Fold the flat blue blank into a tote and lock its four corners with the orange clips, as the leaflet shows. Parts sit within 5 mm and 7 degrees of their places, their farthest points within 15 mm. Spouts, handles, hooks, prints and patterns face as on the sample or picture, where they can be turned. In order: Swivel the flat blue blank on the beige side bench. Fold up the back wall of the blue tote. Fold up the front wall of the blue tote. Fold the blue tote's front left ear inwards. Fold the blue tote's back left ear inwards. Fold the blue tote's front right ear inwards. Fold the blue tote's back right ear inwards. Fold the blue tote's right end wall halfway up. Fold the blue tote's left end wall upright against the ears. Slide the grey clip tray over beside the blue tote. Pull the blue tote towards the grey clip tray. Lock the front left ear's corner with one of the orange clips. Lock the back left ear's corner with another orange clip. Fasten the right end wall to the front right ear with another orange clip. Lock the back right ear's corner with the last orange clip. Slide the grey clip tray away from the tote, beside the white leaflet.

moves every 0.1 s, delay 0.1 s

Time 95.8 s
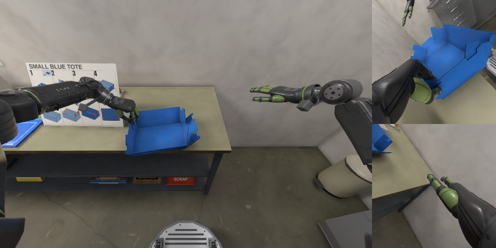C546 R584593358493597524449476583034t564598577i527643597m504651604r483641601l462621588e620582262 L433612357518598500402518499000t517469623i521453624m505455624r489456621l473452609e393548290 E500546

Rt494493511i502488512m500448523r501475516l499494505
Rt487486516i502475520m501400503r505421516l506455518
Rt477482515i502474518m501401461r507398477l515420497
Rt476485508i501480512m501442441r506425442l516426464
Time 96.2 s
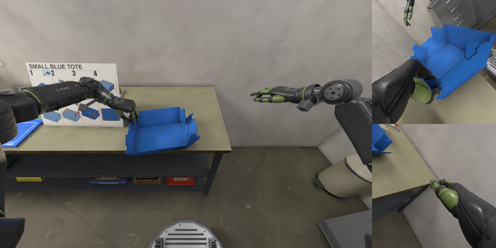C546 R584593358493597524449476583000t552591590i529626613m505575622r486590620l463595603e620582262 L433612357518598500402518499000t517469623i520453624m505455624r489456621l473452609e393548290 E500546

Rt485492502i500489506m500484456l516463450
Rl507494471
Rt499498500m500500494l500500491
Rt500498501m500500497r500500498l500500496
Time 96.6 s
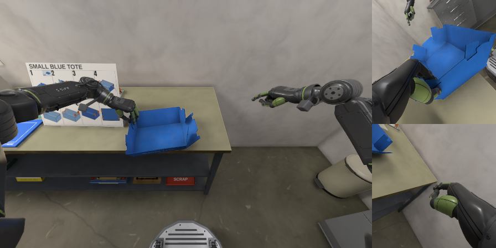C546 R584593358493597524449476583000t533580594i529610622m505540566r490538560l478537558e620582262 L433612357518598500402518499000t517469623i520453624m505455624r489456621l473452609e393548290 E500546

Rt500498500 L501500499r499500500
Rt500499500l500500498 L503500499 B501501502
L504500499501501500500 B502502503
L506500499m500508495r501501499 B503502504
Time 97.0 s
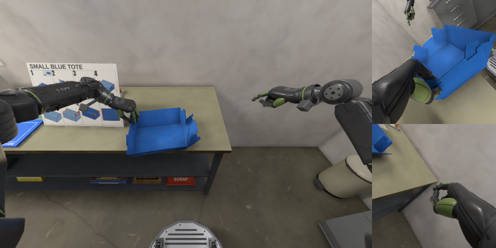C546 R584593358493597524449476583000t533578594i529610622m505540564r490538559l478537554e620582261 L434612357517598500402517499000t517469623i520453624m505455624r488456621l473452609e393548291 E500546

L507500498500501500500 B503503505
L510500498500501500500 B504503506
L511500497500502500500 B505504507
L513500497500502500500 B506505508
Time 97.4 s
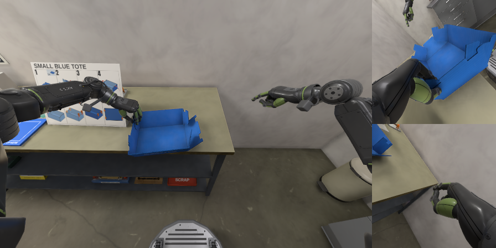C546 R584593358493597524449476583000t533578594i529610622m505540564r490538559l478537555e621582261 L437612357517599500401517500000t517469623i520453624m505455624r488456620l473452609e394547291 E500546

L515500497500502500500 B506505509
L515500496501502499500t499473489i498521488r499500500 B506506510
L517500495501502499500 B507506512
L519500495500503500500 B508507513
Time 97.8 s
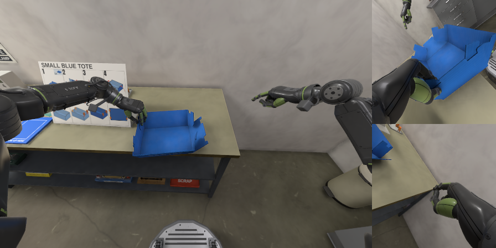C546 R584593358493597524449476583000t533578594i529610622m505540564r490538559l478537555e621582261 L444612356517598500402517503000t516469623i520453624m505455624r488455620l473452609e395547292 E500546

L520500495500503500500 B509507513
L521500494500503500500r501502499 B509508514
L522500494500503499500 B509508515
L523500493500503499500 B510509515
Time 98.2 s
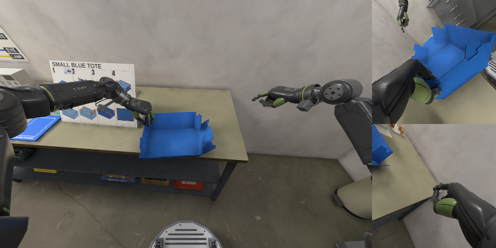C546 R584593358493597524449476583000t533578594i529610622m505540564r490538559l478537555e621582260 L453612354517599498402517508000t516469623i520454624m505455624r488456620l473452609e398546294 E500546

L524500492500503500500r500501500 B511509516
L525500492500504500500 B511510517
L526500491500504499500 B511510518
L526500490501504499500 B512510518
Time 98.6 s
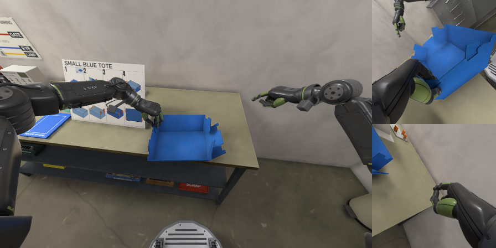C546 R584593358493597524449476583000t533578594i529610622m505540564r490538559l478537555e621582260 L463612351517599497402517513000t516469623i520454624m505455624r488456620l473452609e402545296 E500546

L526500490500504500500 B512510519
L527500490500504500500e514494506 B512511519
L528499489500504499500e514495506 B512511519
L528499488500504499500 B513511520
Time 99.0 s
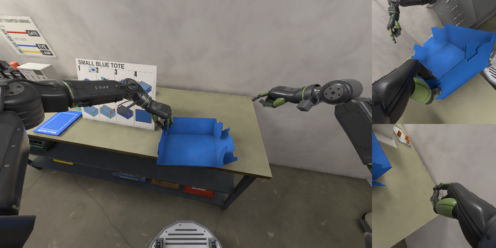C546 R584593358493597524449476583000t533578594i529610622m505540564r490538559l478537555e621582260 L475612347517599497403517518000t516469623i520454624m505455624r488456621l473452609e407543298 E500546

L528500488500504500500 B513511520
L528500487500504500500 B513511520
L527499487501504499500 B513511520
L528499486501504499500 B513512521
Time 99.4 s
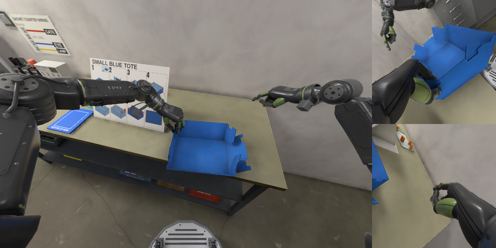C546 R584593357493597524449476583000t533578594i529610622m505540564r490538559l478537555e621582260 L488612343516599496404517524000t516469623i520454624m505455624r488456621l473452609e413542301 E500546

L528499486500504500500 B513512520
L526499486500504500500 B513511520
L526499485500504499500 B513511520
L526499485500504499500 B512511520
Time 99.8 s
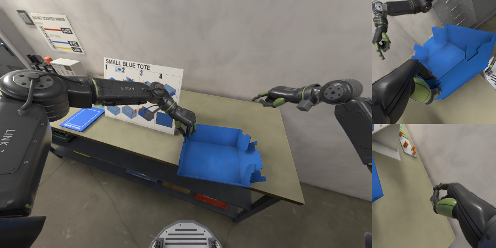C546 R584593357493597524449476583000t533578594i529610622m505540564r490538559l478537555e621582260 L500612337516599495406517530000t516469623i520454624m505455624r488456621l473452609e420542303 E500546

L525499485500504500500 B512511520
L524499484500504500500 B512511519
L524499484500504499500 B512511519
L523499485500504499500t498473489i498522487 B512511518
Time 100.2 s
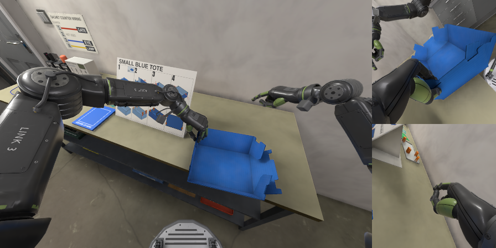C546 R584593357493597524449476583000t533578594i529610622m505540564r490538559l478537555e621582260 L512612331516599494408517535000t516469623i520454624m505455624r488456621l473452609e427541305 E500546

L522499485500503500500 B512510518
L521499485500503500500 B511509517
L520499486501503499500 B511509517
L520499485501503499500 B510509516
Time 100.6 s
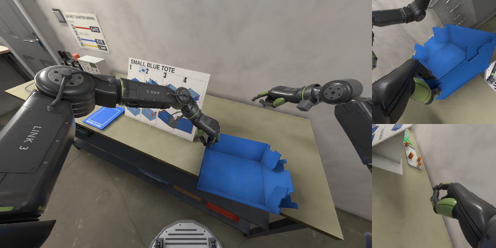C546 R584593357493597524449476583000t533578594i529610622m505540564r490538559l478537555e621582260 L522612325515599493410517540000t516469623i520454624m505455624r488456621l473452609e434541307 E500546

L518499486500503500500 B510509515
L517499487500503500500 B509508515
L516499487500503499500 B509508514
L515499487500503499500 B508507513
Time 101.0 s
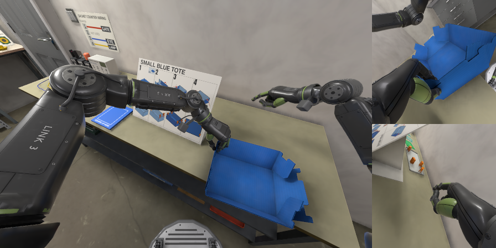C546 R584593357493597524449476583000t533578594i529610622m505540564r490538559l478537555e621582260 L530612319515599492412517544000t516469623i520454624m505455624r488456621l473452609e441541307 E500546

L513499488 B508507512
L512499489500502500500 B507506511
L510499490500502500500 B506505510
L509499491500502500500 B506505509
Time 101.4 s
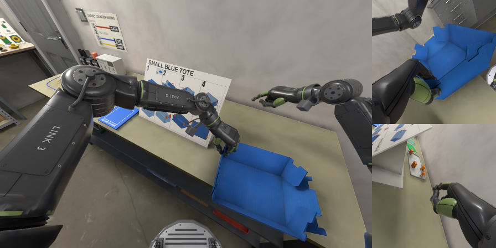C546 R584593357493597524449476583000t533578594i529610622m505540564r490538559l478537555e621582261 L536612315515599492413517547000t516469623i520454624m505455624r488456621l473452609e445541307 E500546

L509499491 B505505508
L507499493500502499500 B504504506
L505499494 B504503505
L504499494 B503502505
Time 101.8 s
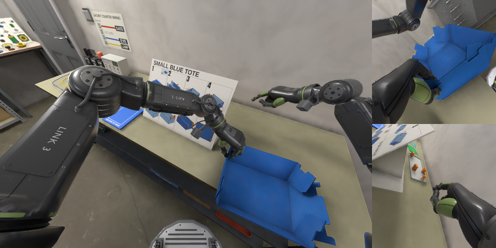C546 R584593357493597524449476583000t533578594i529610622m505540564r490538559l478537555e620582261 L540612312515598491415517549000t516469623i520454624m505455624r488456621l473452609e449541307 E500546

L503499496 B502502504
L502499497
L500499498500501500500
hold
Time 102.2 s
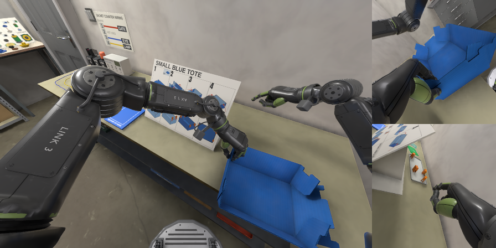C546 R584593357493597524449476583000t533578594i529610622m505540564r490538559l478537555e620582261 L541612311515598491415517549000t516469623i520454624m505455624r488456621l473452609e450541307 E500546

hold
hold
L499499499
hold
Lt499473490
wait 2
R490512513501498500500
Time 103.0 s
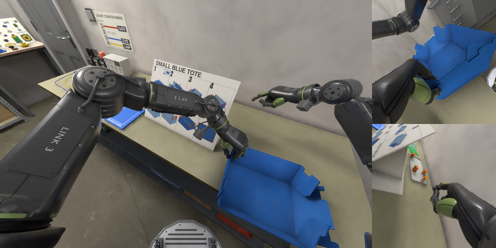C546 R584593358493597524449476583000t533578594i529610622m505540564r490538559l478537555e620582262 L541612311515598491415517550000t516470623i520454624m505455624r488456621l473452609e450541307 E500546

R482525527501495500500
R478530533501494501500
R478529533501495501500
R478529532502495500500
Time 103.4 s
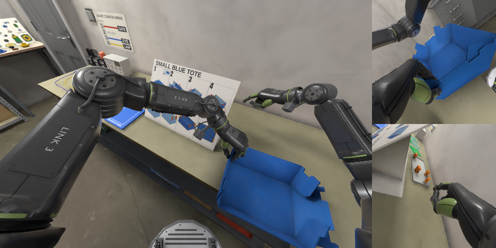C546 R578602367491597524445475579000t533578594i529610622m505540564r490538559l478537555e613588270 L541612311515598491415517550000t516470624i520454624m505455624r488456621l473452609e450541307 E500546

R479529531502495500500
R479527529502495500500
R478524527502495500500
R478520523
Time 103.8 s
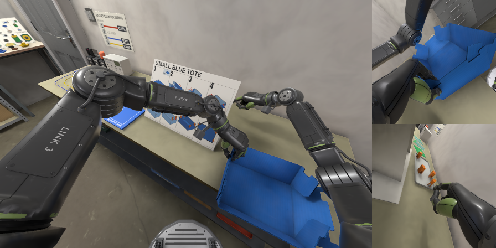C546 R568615381488596525439473574000t533578594i529610622m505540564r490538559l478537555e601592281 L541612311515599491415517550000t516470624i520454624m505455624r488456621l473452609e450541307 E500546

R479516519501499500500
R479512516
R478509514
R478509513
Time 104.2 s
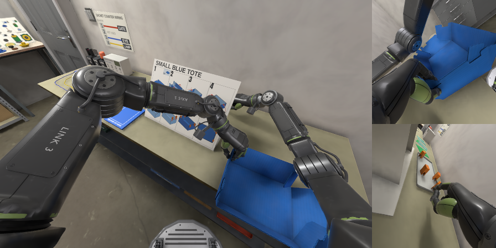C546 R559623390487596525436472572000t533578594i529610622m505540564r490538559l478537555e591593288 L541612311514599491415517550000t515470624i520455624m505455624r487455621l473452609e450541307 E500546

R480508512 Lt501472489m500507496
R487504507
R495501501 Li498518489r502505497
hold
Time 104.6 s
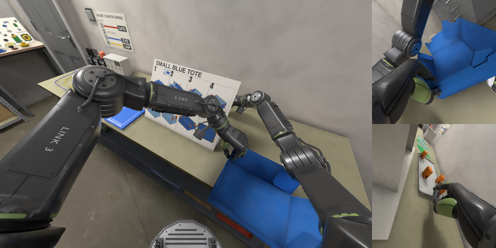C546 R552627395487596525436472572000t533578594i529610622m505540564r490538559l478537555e584592293 L542612310514599491415517550001t514471624i520456623m505455625r487453622l473452609e451541307 E500546

hold
hold
R500498499e505493502 Lt503471489m500508495r501504498
Re511486502
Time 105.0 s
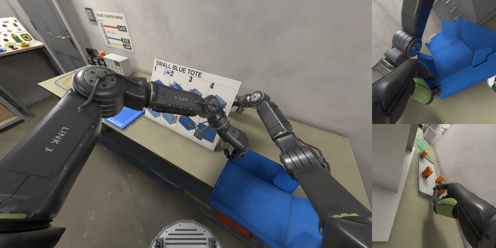C546 R552627395487596525436472572000t533578594i529610622m505540564r490538559l478537555e584592293 L542612310515599491415517550001t514471624i521456623m505455625r488453621l473452609e451541307 E500546

Re512484502
Re510485503 Lm502506497r500503498
R499498499e509485503
Re508485503
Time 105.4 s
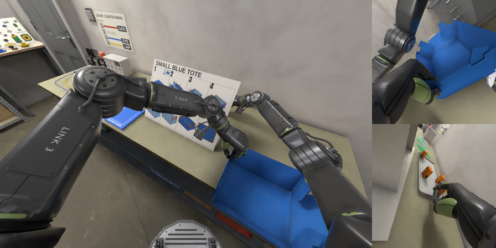C546 R551627395487596525436472572000t533578594i529610622m505540564r490538559l478537555e589587293 L542612310515599491415517550000t515471624i521456623m503455625r488454621l473452609e451541307 E500546

Re506485503
Re505484503 Lt503472489m501507496
R499497499e504484504
Re503485504
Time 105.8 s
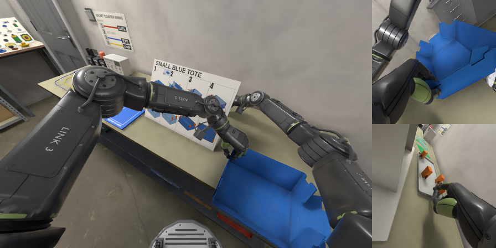C546 R551627395487596525436472572000t533578594i529610622m505540564r490538559l478537555e592580294 L542612310515599491415517550000t515471624i521455623m503455625r488454621l473452609e450541307 E500546

R499498499e501487504
Re500486505
R500498499500501500500e500487504
Re500492502
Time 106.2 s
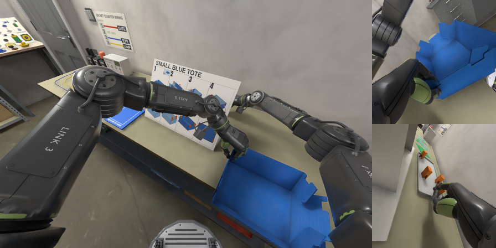C546 R552627395487596525436472572000t533578594i529610622m505540564r490538559l478537555e594573296 L542612310515599491415517550000t515470624i521455623m503455625r488454621l473452609e450541307 E500546

hold
hold
hold
R497505501
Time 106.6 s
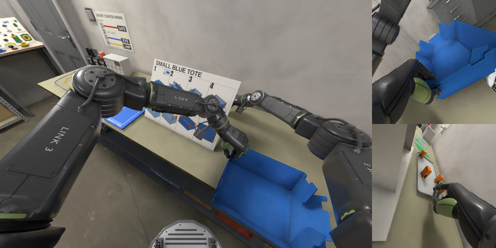C546 R552627395487596525437472572000t533578594i529610622m505540564r490538559l478537555e594570296 L542612310514599491415517550000t515470624i521455623m503455625r488454621l473452609e450541307 E500546

R496511504 Lm502508495
R496514503
R499512500
R503507496
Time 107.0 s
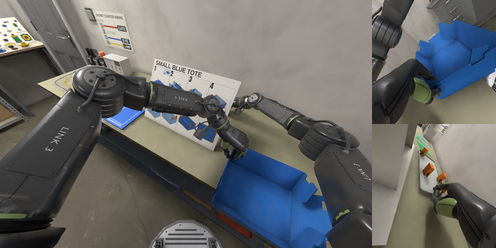C546 R551632396487596525437472572000t533578594i529610622m505540564r490538559l478537555e591574297 L542612310515599491415517550000t515470624i521455623m507455625r488454621l473452609e451541307 E500546

R507500494
R511498492
R513498491500501500500i500499500 Lt504472489m498509494
R518498488499502499500
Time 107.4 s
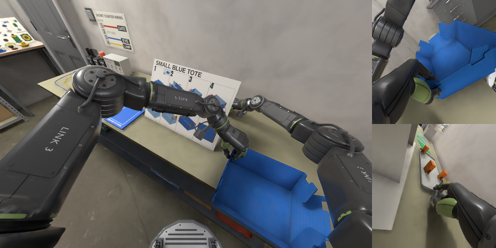C546 R554633394487596525437472572000t533578594i529611621m505540564r490538559l478537555e593575295 L542612310515599491415517550000t515470624i521455623m507455625r488454621l473452609e451541307 E500546

R523498485499503499500
R528497482498505499500i499499500
R530497479498506498500
R531496478498506498500e524487482
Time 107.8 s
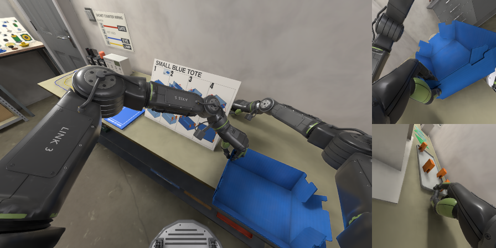C546 R566633388490597524441475577000t533578594i529611621m505540564r490538559l478537555e602573290 L542612310514599491415517550000t516471624i521455623m505455624r488454621l473452609e451541307 E500546

R530497478498505499500e521489482
R530497478498505499500i500498500
R530498477498506499500
R530498476498506499500
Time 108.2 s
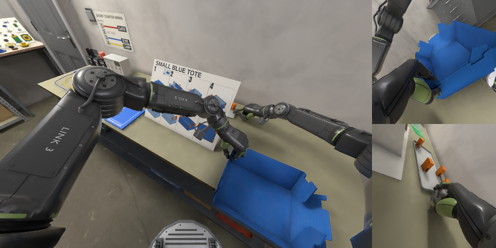C546 R579632379494597522447478582000t533578594i529610621m505540564r490538559l478537555e612568281 L542612310515599491415517550000t516470624i521455623m505455624r488454621l473452609e450541307 E500546

R529498476499506499500
R528498475499507500500
R528498474499507500500i499499501
R527498473499507499500
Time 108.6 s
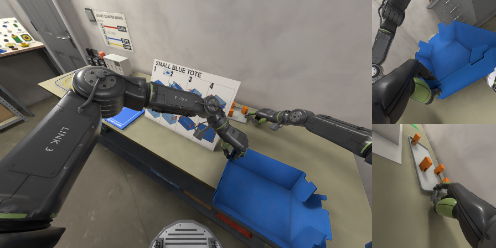C546 R593632369497598521455480587000t533578594i529610621m505540564r490538559l478537555e620565270 L541612311515599491415517550000t516470624i521455623m505455624r488454621l473452609e450541307 E500546

R526498473499507499500
R525498472499507500500i499498501
R524498471499507500500
R523499470499507500500i500498501
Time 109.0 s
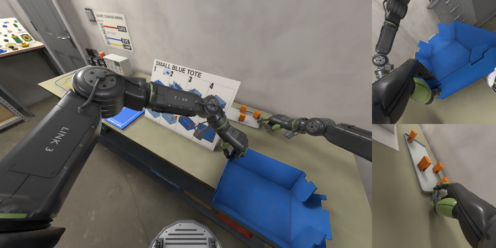C546 R605632358500598520465481592000t533578594i528610621m505540564r490538559l478537555e626562258 L541612311515599491415517550000t516470624i521455623m505455624r488454621l473452609e450541307 E500546

R523499470499507500500
R523499469499507500500
R522499468499507500500
R521499468499506500500
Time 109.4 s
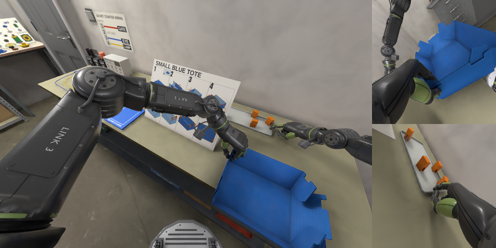C546 R616632345502598519475482595000t533578594i529610621m505540564r490538559l478537555e630559246 L541612311515599491415517550000t516470624i521455623m505455624r488454621l473452609e450542307 E500546

R520499468500506500500
R520499467500506499500
R520499467499506499500
R520499467500507500500e500495472
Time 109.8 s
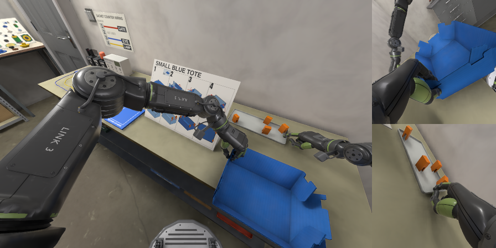C546 R625632331504598519484482597000t533578594i529609622m505540564r490538559l478537555e632555233 L541612311515599491415517550000t516470624i521455623m505455624r488454621l473452609e450542307 E500546

R520499467500507500500e498497471 Le500502500
R519498467500507500500 Lt505472489i498520488m500508495
R519499468500507500500i500499501
R520500468499507500500
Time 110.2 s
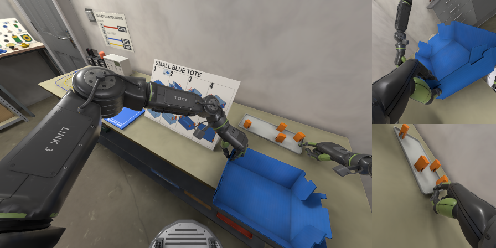C546 R635631317506598518494482598000t533578594i529609622m505540564r490538559l478537555e631553220 L541612311515599491415517550000t516470624i520455623m504455624r488454621l473452609e450542308 E500546

R520499468500507500500
R520499469500507500500i499500500 Lm501507496
R519499471500506500500
R516499478500505500500i499501499
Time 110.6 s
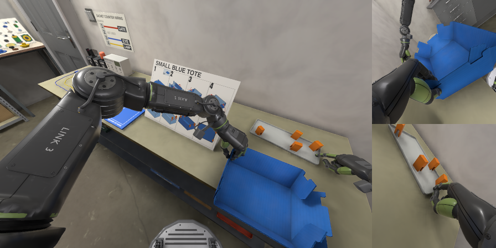C546 R644632304508598517504482598000t533578594i529611622m505540564r490538559l478537555e629550209 L541612311515599491415517550000t516470624i520455623m505455624r488455620l473452609e450542308 E500546

R511498484 Lm500508495
R504490493i499499500
R498481499i499497501
R495472500i500498501
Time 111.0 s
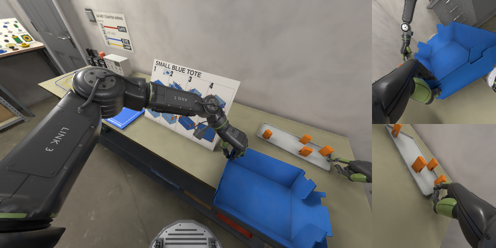C546 R648629299508598517507482598000t533578594i528611621m505540564r490538559l478537555e626550203 L541612311514599491415517550000t516470624i520455623m505455624r488455620l473452609e450542308 E500546

R495466498e494493487
R495462496e493496485
R494461495e493497486
R494460496
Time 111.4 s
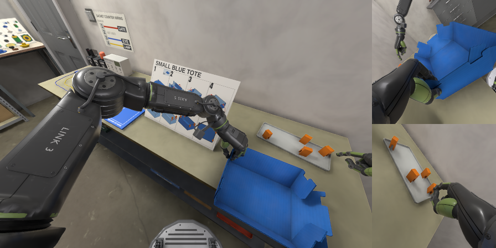C546 R647615298508598517507482598000t533578594i528609622m505540564r490538559l478537555e624547198 L541612311515599491415517550000t516470624i520455623m504455624r488455620l473452609e450542308 E500546

R495463496
R497477497
hold
R499498500
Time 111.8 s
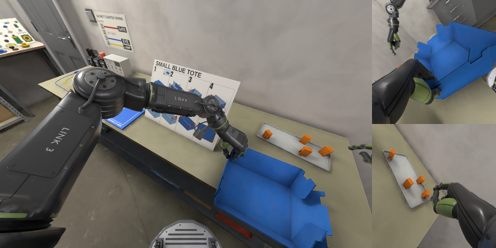C546 R646603297508598517507483598000t533578594i528609622m505540564r490538559l478537555e622545193 L541612311515599491415517550000t516470624i520455623m504455624r488455620l473452609e450542308 E500546

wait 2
Rt500493508i498500500m500500501
Rt497472524i494499501m501501504r500500501l500501500
Rt491444532i491497502m501502507r500500502l501501501
Rt485422522i490496502m501501506r500501505
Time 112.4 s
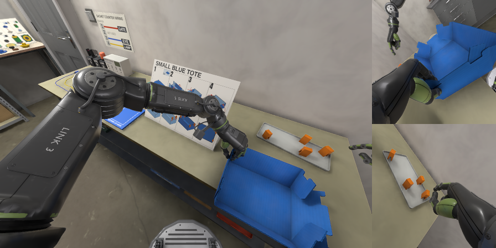C546 R646603297508598517507483598000t532571603i526609622m505540565r490538559l478537555e621545193 L541612311515599491415517550000t516470624i520455623m504455624r488455620l473452609e450542308 E500546

Rt486443509i492497501m500502507l501501504
Rt490460496m500502505
Rm500502503 Lt503472489i498520488r500501500
Rt498490497r500501501
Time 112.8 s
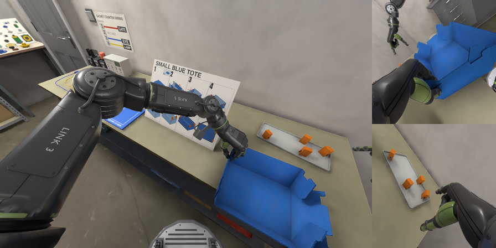C546 R646603297508598517507483598062t517498626i515606624m506543573r490539564l479538558e621545193 L541612311515599491415517550000t516470624i520455623m504455624r488455620l473452609e450542308 E500546

Rr500501501l500500501
L497499500 B500500499
Rr500501501 L495499501500499500500 B499499497
Rr500501501 L493499503 B499497495
